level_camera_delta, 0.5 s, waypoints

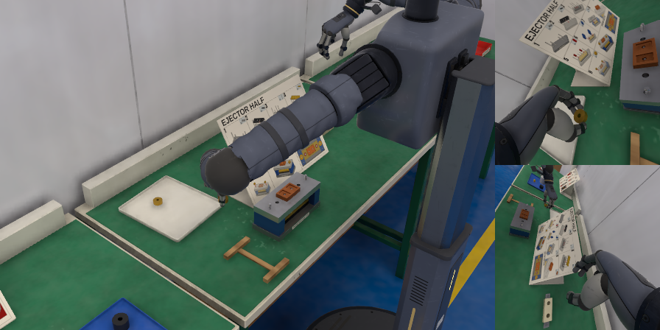R 290 766 1778, -1 100 -1, -93 -1 -36, 39, tips 15 20 124, 24 74 126, 6 74 125, -10 40 66, -22 39 60. L -72 1002 1290, -1 100 0, 2 0 -100, 22, tips 15 -29 124, 24 -67 125, 6 -65 125, -10 -43 56, -22 -42 51. Base. Camera 1115, 0 57 82, 100 0 0

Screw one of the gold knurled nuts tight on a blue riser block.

R500500500500500500499t500500500i500500500r500500500l500500500 L620468484500540499486t501485496i499507498m500505498r500500500l500500500 B500500500
